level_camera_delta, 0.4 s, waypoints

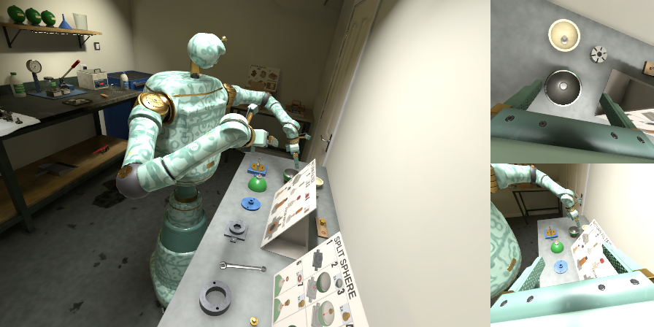R 93 307 745, 45 44 78, 89 -25 -37, 110. L 380 573 1183, 35 93 -6, -11 -3 -99, 110. Base. Camera 733, 7 47 88, 99 -14 0

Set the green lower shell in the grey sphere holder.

R500500500 L503508514503497500500 B500500500
